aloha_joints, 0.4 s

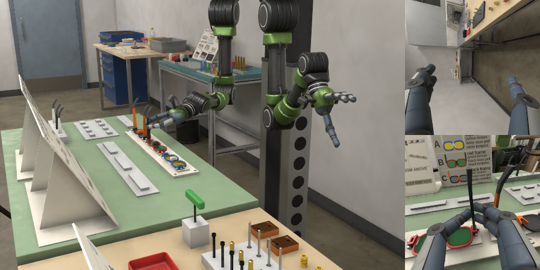R joints -45 -7 109 -22 -26 121, 540 64 962, 96 -10 -26, -10 -99 1, 0, tips 0 -8 144, 12 8 146, -12 8 146. L joints 80 0 140 0 -108 0, 163 691 1086, 17 94 -31, -5 -31 -95, 126, tips 0 75 145, 12 -74 147, -12 -74 147. Torso joints 619. Base. Camera 1010 1641 1429, -38 -88 -30, -91 40 -2
[1.400, -0.004, 2.448, 0.003, -1.886, -0.002, 1.00, 0.000, 0.075, 0.145, 0.012, -0.074, 0.147, -0.012, -0.074, 0.147, -0.780, -0.121, 1.908, -0.378, -0.454, 2.113, 0.00, 0.000, -0.008, 0.144, 0.012, 0.008, 0.146, -0.012, 0.008, 0.146, 0.619, 0.000, 0.000, 0.000]

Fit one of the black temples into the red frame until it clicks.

[1.399, -0.004, 2.448, 0.002, -1.886, -0.001, 1.00, 0.000, 0.075, 0.145, 0.012, -0.074, 0.147, -0.012, -0.074, 0.147, -0.779, -0.121, 1.882, -0.394, -0.429, 2.132, 0.00, 0.000, 0.017, 0.130, 0.012, -0.015, 0.133, -0.012, -0.016, 0.133, 0.619, 0.000, 0.000, 0.000]
